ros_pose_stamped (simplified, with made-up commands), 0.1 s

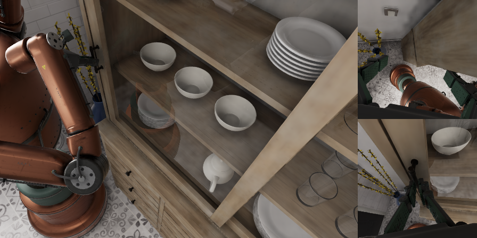R 360 131 434, 38 70 -61, 88 -47 2, 10. L 227 453 645, 42 -14 -89, 36 -88 31, 138. Camera 613 -572 1046, 9 59 -80, 100 -1 10
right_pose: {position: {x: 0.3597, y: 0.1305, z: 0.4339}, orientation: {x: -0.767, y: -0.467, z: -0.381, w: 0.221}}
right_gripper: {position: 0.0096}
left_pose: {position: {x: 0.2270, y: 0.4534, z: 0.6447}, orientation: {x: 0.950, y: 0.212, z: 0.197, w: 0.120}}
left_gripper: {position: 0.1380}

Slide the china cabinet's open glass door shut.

right_pose: {position: {x: 0.3418, y: 0.1491, z: 0.4347}, orientation: {x: -0.752, y: -0.484, z: -0.376, w: 0.241}}
right_gripper: {position: 0.0000}
left_pose: {position: {x: 0.2214, y: 0.4600, z: 0.6434}, orientation: {x: 0.949, y: 0.212, z: 0.198, w: 0.122}}
